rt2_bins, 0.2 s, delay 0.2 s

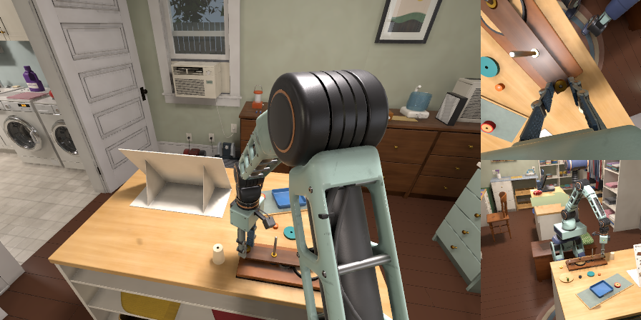R 473 91 80, -1 0 -100, -82 58 1, 38. Base. Camera 10 131 684, 85 -4 -52, -4 -100 0

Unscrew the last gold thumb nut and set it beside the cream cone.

0 128 128 128 128 128 128 229 128 128 128
